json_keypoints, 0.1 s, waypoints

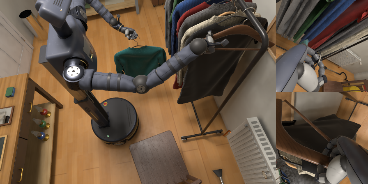R 792 -132 1419, 47 87 -11, 30 -28 -91, 16, tips 16 25 107, 17 67 108, 6 45 63, -10 43 56, -22 42 51. L 392 271 1104, 17 -95 -26, -92 -24 30, 0, tips 17 -38 104, 20 -52 107, 7 -45 61, -10 -43 55, -22 -42 50. Camera 388 -767 2151, -3 48 -88, 98 -16 -12
{"right": {"points": [735.6, -236.5, 1432.9, 786.7, -126.6, 1435.7, 797.5, -136.5, 1403.2], "thumb": [16.4, 25.5, 106.9], "index": [17.1, 67.2, 108.1], "middle": [6.3, 44.9, 62.7], "ring": [-10.4, 43.3, 55.6], "little": [-22.0, 41.9, 50.7]}, "left": {"points": [371.9, 384.6, 1135.8, 382.7, 268.1, 1107.3, 401.2, 273.0, 1101.3], "thumb": [17.2, -38.4, 104.2], "index": [19.6, -51.6, 106.8], "middle": [6.8, -45.0, 61.1], "ring": [-9.8, -43.4, 55.2], "little": [-22.2, -42.1, 50.1]}}

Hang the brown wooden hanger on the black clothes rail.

{"right": {"points": [754.5, -243.9, 1407.8, 796.0, -131.4, 1418.8, 804.0, -134.4, 1400.1], "thumb": [18.4, 45.5, 96.9], "index": [22.2, 45.9, 95.9], "middle": [6.3, 44.9, 62.8], "ring": [-10.5, 42.9, 55.5], "little": [-21.2, 40.7, 50.8]}, "left": {"points": [371.8, 384.4, 1136.2, 382.6, 267.9, 1107.4, 401.1, 272.8, 1101.5], "thumb": [19.7, -53.6, 95.0], "index": [23.0, -36.4, 95.6], "middle": [6.8, -44.5, 65.7], "ring": [-9.9, -41.9, 58.4], "little": [-21.1, -41.0, 53.2]}}
